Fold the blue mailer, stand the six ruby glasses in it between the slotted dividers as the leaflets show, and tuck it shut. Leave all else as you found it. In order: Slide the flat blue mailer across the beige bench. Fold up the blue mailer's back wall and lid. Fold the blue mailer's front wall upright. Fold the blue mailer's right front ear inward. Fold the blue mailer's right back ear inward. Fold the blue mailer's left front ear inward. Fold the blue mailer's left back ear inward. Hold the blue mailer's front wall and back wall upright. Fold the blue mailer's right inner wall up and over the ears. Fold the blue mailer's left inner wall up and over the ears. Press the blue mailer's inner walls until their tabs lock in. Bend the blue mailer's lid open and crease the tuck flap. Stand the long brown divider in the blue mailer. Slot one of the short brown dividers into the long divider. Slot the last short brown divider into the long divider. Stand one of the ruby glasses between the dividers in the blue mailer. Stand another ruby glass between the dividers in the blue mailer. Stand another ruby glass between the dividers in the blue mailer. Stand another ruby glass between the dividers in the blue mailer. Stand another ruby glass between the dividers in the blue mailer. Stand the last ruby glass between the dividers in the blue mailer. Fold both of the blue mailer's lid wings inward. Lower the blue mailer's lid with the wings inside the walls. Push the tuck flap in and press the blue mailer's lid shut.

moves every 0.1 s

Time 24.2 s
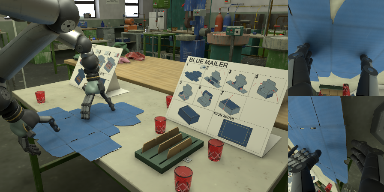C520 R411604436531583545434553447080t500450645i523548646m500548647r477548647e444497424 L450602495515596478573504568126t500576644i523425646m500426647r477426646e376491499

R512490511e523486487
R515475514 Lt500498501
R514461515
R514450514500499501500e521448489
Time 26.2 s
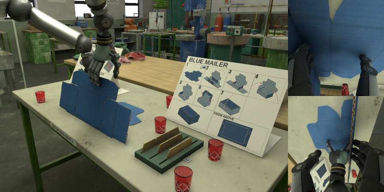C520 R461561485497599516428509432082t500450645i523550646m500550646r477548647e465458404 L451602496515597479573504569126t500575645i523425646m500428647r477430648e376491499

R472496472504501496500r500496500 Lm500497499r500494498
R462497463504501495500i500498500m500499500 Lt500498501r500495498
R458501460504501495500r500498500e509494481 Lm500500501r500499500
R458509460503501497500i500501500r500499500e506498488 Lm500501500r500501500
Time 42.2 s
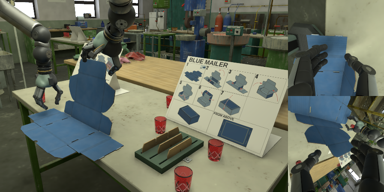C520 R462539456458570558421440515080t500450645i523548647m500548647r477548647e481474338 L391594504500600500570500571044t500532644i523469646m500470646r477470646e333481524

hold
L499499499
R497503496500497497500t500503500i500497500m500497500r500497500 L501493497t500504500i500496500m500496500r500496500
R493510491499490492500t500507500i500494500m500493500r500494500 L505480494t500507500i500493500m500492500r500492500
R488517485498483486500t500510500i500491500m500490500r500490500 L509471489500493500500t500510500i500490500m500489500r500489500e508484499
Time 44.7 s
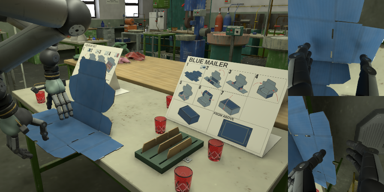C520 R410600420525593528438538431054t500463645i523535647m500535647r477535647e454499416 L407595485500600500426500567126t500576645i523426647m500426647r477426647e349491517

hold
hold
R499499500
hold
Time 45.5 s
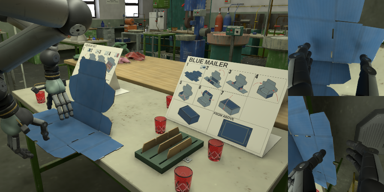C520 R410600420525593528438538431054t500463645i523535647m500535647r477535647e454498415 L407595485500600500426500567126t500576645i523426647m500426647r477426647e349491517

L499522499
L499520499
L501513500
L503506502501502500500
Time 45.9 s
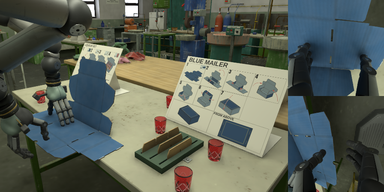C520 R410600420525593528438538431054t500463645i523535647m500535647r477535647e454498415 L407603485500600499426500567126t500577645i523426647m500426647r477426647e350496516

L505503504501505500500
L507504506500506500500t500498500
L508504507500505500500m500501500
L505503504501503500500t500497501i500501500
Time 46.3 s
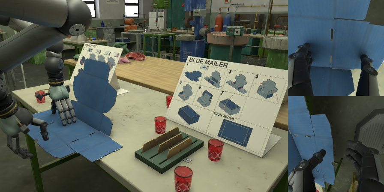C520 R410600420525593528438538431054t500463645i523535647m500535647r477535647e454498415 L410603487500600499431501572126t500577644i523425646m500425646r477426646e351495515

hold
hold
R503506506503502498500e491499507 L500506500t500496502i500502501
R507514513505503495500e482500516 L500508500m500502501
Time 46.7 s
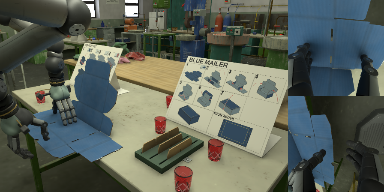C520 R410601421527592529438540432054t500463645i523535647m500535647r477535647e453498417 L410603487500600500431501573126t500578644i523425646m500425646r477426646e352495515

R513517520506504494500e485503511 L499509500
R517513523505504495500 Lt500495503
R520504521e517495488 Lt500494503
R520494518500501501500 Li500503501r500501501
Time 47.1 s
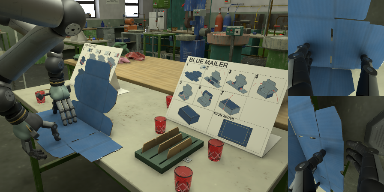C520 R416607430534588534438548438054t500463645i523535647m500535647r477535647e452498418 L410603487501600500432501573126t500578644i523425646m500425646r477426646e352495515

R514482513498500503500 Lt500494503m500503501
R508473509498500503500 Lt500493503
R508470510497500503500m500499500r500499500 L499509500500501501500
R511471513496500504500i500498500m500498500 Lr500501500
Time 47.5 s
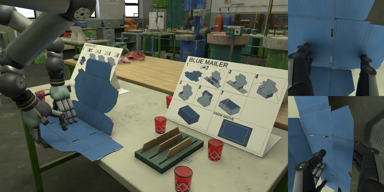C520 R422597435531590530436543437056t500463645i523537647m500537647r477537647e460487413 L410603487501600500431501573126t500577644i523425646m500426646r477426647e352495515

R515476517496500505500i500497500r500497500 Lt500492503i500503502
R520481520495500506500m500496499
R522490523494500507500i500495499r500496499e517480477
R523496524494500507500m500495499r500495499e513487482 Lt500492503i500504502r500502501
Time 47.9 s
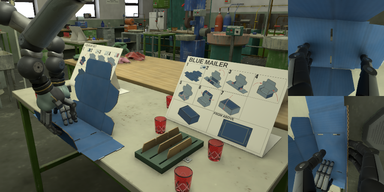C520 R430591442524594523433533434057t500463645i523538647m500537647r477538647e468476404 L411603488500600500431500572126t500577644i523425646m500425646r477425646e352495515

R520502522495500507500i500495499r500495499e509495487 Lt500491503m500504502
R517507518495500506500i500495499m500495500r500495499 Le503503498
R514508514496500504500m500495500r500495499 Li500505502
R510507510498500502500i500495500r500495499
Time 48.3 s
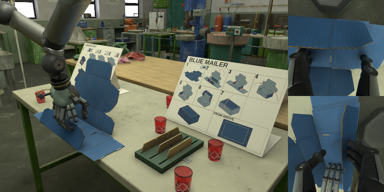C520 R437593450516598515431522431055t500463645i523536646m500536647r477536646e470475401 L411603488500600500431501572126t500577644i523425646m500425646r477425646e352495515

R505505505 Lr500503501
Rr500496500 Lt500490504i500506502m500505502
Rm500496500 Li500506501
R501501501500501500500
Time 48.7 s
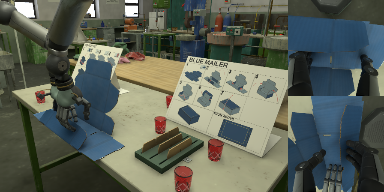C520 R438594451515598515431521431054t500463645i523535646m500535647r477534646e470476400 L411603488501600500431501572126t500577644i523425646m500425646r477426646e352495515

Rr500497500 Lt500489504
Ri500497500 Li500506502
Rr500498500
Lt500488505m500505502
Ri500498500
Li500506503m500506502
Rr500498501
Rm500497499 Lt500488505r500503502
R501501501r500499501 L497509499t500487505
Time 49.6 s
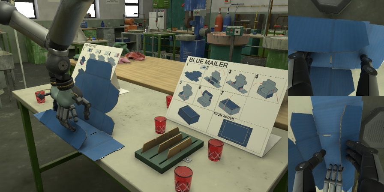C520 R438594451514598514430520431053t500463645i523534647m500534647r477535647e470476400 L411603488501600500431500572126t500577645i523426646m500426646r477426647e352495515

hold
Ri500499500
Li500507503
Rm500499500r500498500 Lr500504501
Lm500506502
Lt500486504
Rr500499499
hold
Rm500500501 Lt500486505r500504501
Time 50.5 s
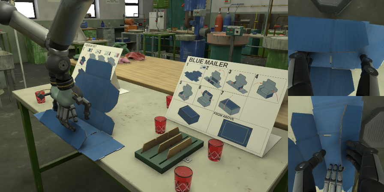C520 R438594451514598514430520431054t500463645i523535647m500535646r477535646e470476400 L410603488500600500431500572126t500576644i523425647m500426646r477426646e352495515

Ri500499499
hold
Li500508502
Lm500507503
Ri500500501 Lr500504502
Ri500501501r500499500 Li500508503
hold
Rm500499500 Lt500485506i500508503
hold
R499502499501500499500
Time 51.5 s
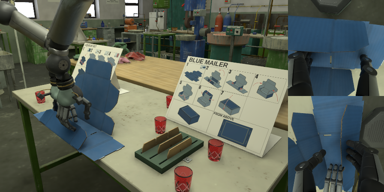C520 R438593451514598514430520431054t500463645i523535647m500535647r477535646e470476400 L410603488500600500431500572126t500576645i523426646m500426647r477426646e352495515

R494498494502500498500
R488494488503500497500 Lt500485505r500505502
R482491482504500496500r500500501
R476491477504500496500 Lm500508503
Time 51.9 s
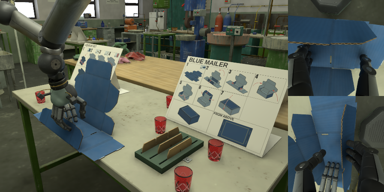C520 R434591447518597519431526432054t500463645i523535647m500535647r477534646e470475400 L410603488500600500431500572126t500576645i523426646m500425647r477426646e352495515

R473490473501500498500
R473488471498503502500m500501500 Li500509504
R486488470496515506500e502492496
R501490467496527508500r500500499
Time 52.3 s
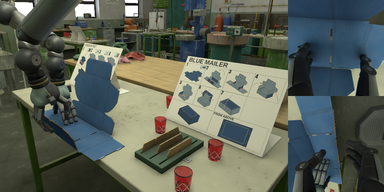C520 R424586435517597516425523439054t500463645i523535647m500535647r477535647e469473401 L410603488500600500431500572126t500576645i523425647m500426647r477426646e352495515

R512494468498534508500 Lt500485504
R516497470499537507500
R517499471499537507500r500501500
R518499471500538506500e516500460
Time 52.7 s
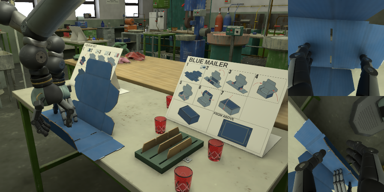C520 R430584421512599506402512486054t500463645i523535647m500535647r477535646e477473387 L411603488500600500431500572126t500575645i523426647m500426647r477426647e352495515

R518499471500538506500e514498457 Li500509503
R518499471500537506500
R517499471500537506500 Lt500486505
R517499473500536505500e507507449 Lm500508502
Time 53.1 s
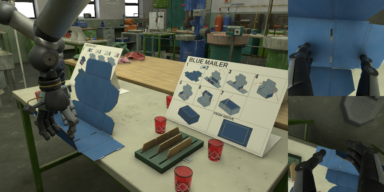C520 R438584408505600502409504542054t500463645i523535647m500535647r477535646e482473366 L411603488500600500431500572126t500575645i523426647m500426647r477426647e352495515

R514499477499530504500e503511451 Li500509502
R511499482499523504500e500508461 Le503505497
R506500490500513502500
R501500497 Lt500486505
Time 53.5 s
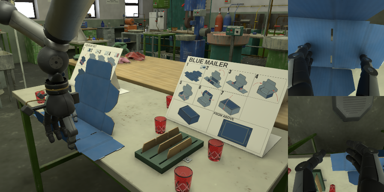C520 R443584400500600500429500571054t500463645i523535647m500535647r477535646e483476349 L411603487501600500431501573126t500575645i523427647m500428647r477427647e352495515

Lm500506502
Lm500505502
hold
Lt500486505i500507503r500503501
Lm500505502
R500500501 Li500506503
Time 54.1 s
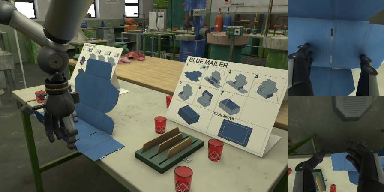C520 R443583400500600500429500571054t500463645i523535647m500535647r477535646e483476349 L411603488500600500431500573126t500575645i523427647m500427647r477426647e352495515

Lt500487505m500504502
R499500501500501500500
hold
Lt500488504
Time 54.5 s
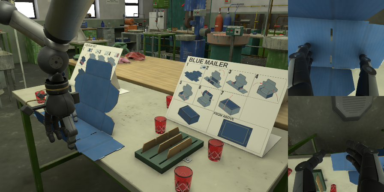C520 R443584400500600500430500571054t500463645i523535647m500535647r477535646e483476349 L411603488500600500431500573126t500575646i523427647m500427647r477426647e352495515

Rt500513501i500514500m500514500r500514500
Rt500516500 Lm500504502
Rt500516499i500514500m500514500r500514500 Lt500489504i500506502
Rt500516498i500509500m500509500r500509500
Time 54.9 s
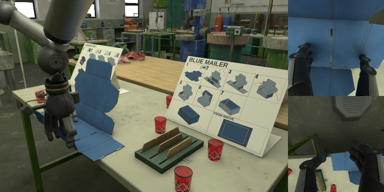C520 R443584400500600500430500571055t500475645i523548647m500548647r477548647e483476349 L411603488500600500431500573126t500575646i523426647m500426647r477426647e352495515

Rt500516497i500507500m500507500r500506500
Rt500515497i500506500m500506500r500505500
Rt500515497i500505501m500505501r500504501 Lt500489504r500503501
Ri500504501m500504501r500504501
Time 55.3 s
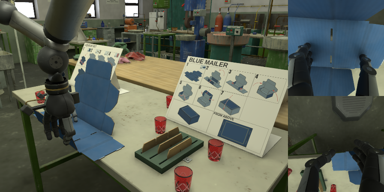C520 R443584400500600500430500571046t500492642i523556647m500556647r477555647e483476349 L411603488500600500431500573126t500575646i523427647m500427647r477426647e352495515

Rt500507498i500504501m500504501r500504501 Lt500490503i500505502m500503501
Ri500505500m500505500r500505500
Rt500502499i500506500m500505500r500505500
Ri500506500m500505500r500505500
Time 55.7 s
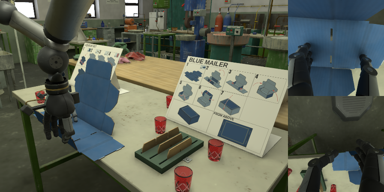C520 R443584400500600500430500571046t500498641i523562648m500561648r477560648e483476349 L411603488500600500431500573126t500575645i523426647m500426647r477426647e352495515

Ri500506500m500505500r500504500 Lm500503501
R501507502i500506499m500505499r500504500 Lt500491504
R503520503i500506499m500505499r500504500 Lr500502502
R507533506500499500500i500506498m500505499r500505499 Li500505502
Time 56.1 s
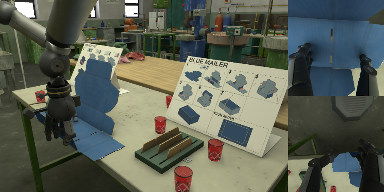C520 R444588401500600500430500571051t500499640i523569648m500567647r477566648e483479350 L411603488500600500431500573126t500575645i523427647m500427647r477426647e352495515

R511541510i500506498r500505499
R515534517i500505498m500504499r500505499e499515518 Lr500503501
R520515524i500504499m500504499 Lt500491503
R524503530i500502500m500504499r500503500 Li500504501m500502500
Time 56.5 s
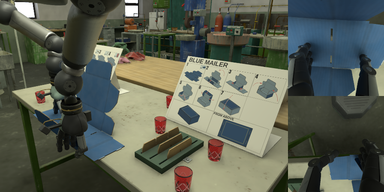C520 R451601408500600500429500571055t500499640i523575646m500572646r477571647e483485357 L411603488501600500431500573126t500575645i523427647m500427647r477426647e352495515

R523499531m500503499r500502500 Lr500502500
R519499532m500503499r500502500 Lt500492503
R512499535m500502500r500504499
R500499535r500506498 Lm500502501
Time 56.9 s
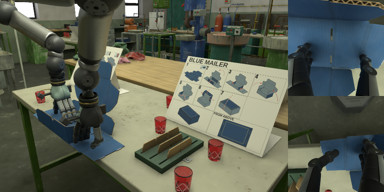C520 R459601422500600500429500571059t500499640i523576646m500576645r477573647e482485366 L411603488500600500431500573126t500575645i523426646m500427646r477426646e352495515

R485499532r500507497e493503535 Li500504502
R476499525r500502499e493502531
R472499519i500502499r500499500
R474500509i500506497 Lr500503501
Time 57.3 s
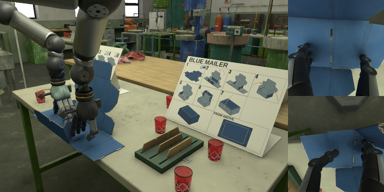C520 R451601433500600500429500571060t500499640i523573647m500576646r477578645e479486379 L411603488500600500431500573126t500575645i523426647m500426646r477426646e352495515

R480500501i500508496 Lm500502502
R496500498i500509495
R515500502 Lt500493502
R532500497i500502499 Lm500502501
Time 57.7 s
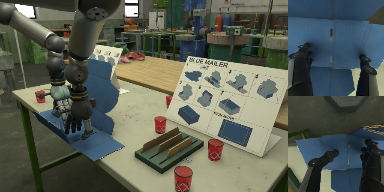C520 R449601434500600500429500571060t500499640i523582642m500576646r477576646e478487380 L411603488500600500431500573126t500575645i523426647m500426647r477426646e352495515

R541500483i500495503
R545500473i500493504e508491468
R547499472 Lt500493503
R549499482
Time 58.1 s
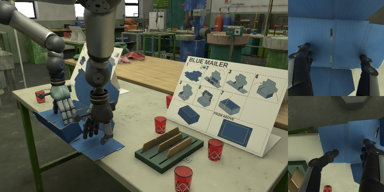C520 R468601425500600500429500571060t500498641i523577645m500576646r477576646e482483366 L411603488501600500431501573126t500575645i523426647m500426647r477426646e352495515

R549500497 Lm500502500
R548499514
R543499530 Lt500493503i500503501m500501500
R531499538e492503541
